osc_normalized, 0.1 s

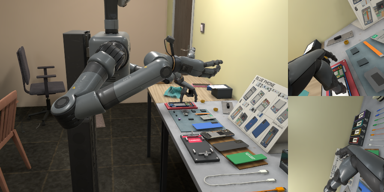R 433 -251 432, 61 77 17, 76 -51 -42, 96, tips 17 -13 122, 29 106 123, 6 107 125, -18 107 121. L 501 346 50, 1 -4 -100, -97 -26 0, 55, tips 17 3 123, 28 -95 125, 6 -44 74, -13 -40 67. Base. Camera 160 -1278 610, 3 95 -31, 100 -3 1

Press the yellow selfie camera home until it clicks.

[0.000, 0.000, 0.000, 0.000, 0.000, 0.000, -1.00, 0.000, 0.000, 0.000, 0.000, 0.000, 0.000, 0.000, 0.000, 0.000, 0.000, 0.000, 0.000, -0.015, -0.001, 0.004, -0.002, 0.029, 0.000, -0.15, 0.000, 0.000, 0.000, 0.000, 0.000, 0.000, 0.000, 0.000, 0.000, 0.000, 0.000, 0.000, 0.000, 0.000, 0.000]
